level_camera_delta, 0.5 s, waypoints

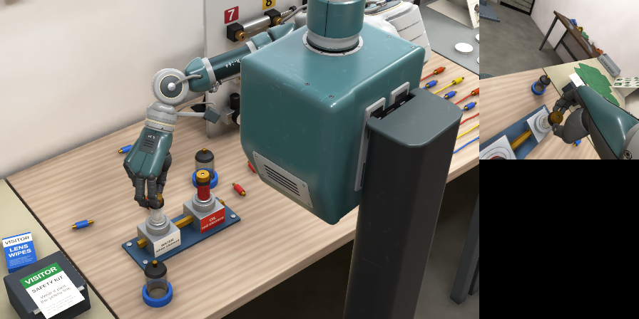R -160 998 1111, 0 100 0, -41 0 -91, 21, tips 10 29 124, 24 64 126, 6 66 126, -10 43 56, -22 42 50. Base. Camera 1136, 0 63 78, 100 -1 0

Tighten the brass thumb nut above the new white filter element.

R502483507500496500537t504480501i500524499m500519500r500498506l500498505 B500500500
